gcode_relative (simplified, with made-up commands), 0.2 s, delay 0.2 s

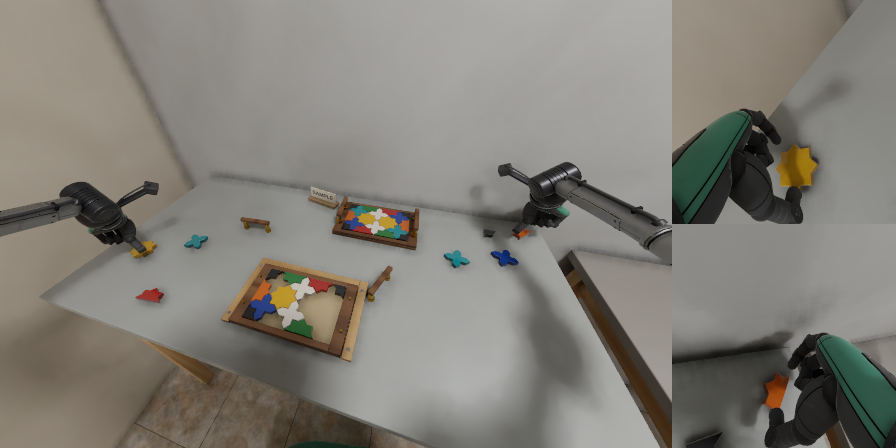R 681 -472 25, 0 0 -100, 57 -82 0, 34, tips 15 13 109, 15 80 110, 7 44 74, -10 40 66, -21 39 60. L 519 600 26, 0 0 -100, -51 -86 0, 37, tips 15 -11 113, 15 -83 114, 6 -43 74, -10 -40 66, -22 -39 60. Base. Head 6 33. Camera 152 9 466, 75 9 -66, 10 -99 -2

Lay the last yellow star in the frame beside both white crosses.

T1 G91 G1 X0.3 Y-0.8 Z-11.8 A0.0 B0.0 C0.0 S33.6
T2 G91 G1 X0.0 Y0.0 Z0.0 A0.0 B0.0 C0.0 S36.8
